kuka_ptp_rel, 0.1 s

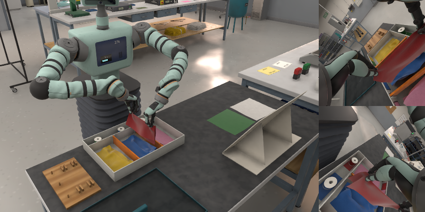R joints 63 59 -71 123 100 -56 -3, 348 -80 168, 0 1 -100, 1 100 1, 0, tips 13 35 106, 18 47 106, 3 44 107. L joints 80 22 -74 66 121 -61 -24, 502 -83 169, 0 0 -100, 1 100 0, 0, tips 12 -34 106, 14 -45 106, 4 -41 105. Torso joints 315. Base. Camera 1312 -718 856, -66 56 -50, 65 76 0

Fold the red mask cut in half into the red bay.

R: PTP_REL {A1 -0.29, A2 0.44, A3 0.14, A4 0.16, A5 0.21, A6 0.20, A7 -0.54}
L: PTP_REL {A1 0.19, A2 -0.38, A3 -0.12, A4 -0.31, A5 -0.08, A6 -0.01, A7 0.18}
SET_base({forward 0.0, left 0.4, turn_left 0.00})
